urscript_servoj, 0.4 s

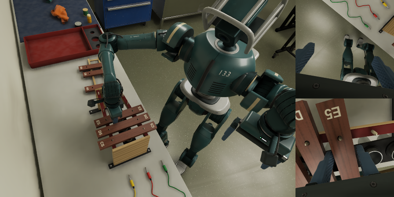R joints 79 50 -78 104 -97 95 77, 456 -230 208, 0 -1 -100, -41 -91 1, 44. L joints 152 42 -122 89 -47 105 -140, 401 249 523, 0 0 -100, 0 -100 0, 110. Torso joints 435. Base. Camera 776 146 1029, -50 -32 -80, -65 76 10
servoj([1.3726, 0.8762, -1.3600, 1.8165, -1.6844, 1.6650, 1.3461]) # right
rq_move(152) # right
servoj([2.6564, 0.7259, -2.1344, 1.5562, -0.8219, 1.8307, -2.4421]) # left
rq_move(0) # left
set_torso([0.435])
set_base([0.000, 0.000, 0.0000])

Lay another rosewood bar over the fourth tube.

servoj([1.4439, 0.9108, -1.3092, 1.8393, -1.6086, 1.7540, 1.3390]) # right
servoj([2.6573, 0.7253, -2.1339, 1.5572, -0.8212, 1.8308, -2.4406]) # left
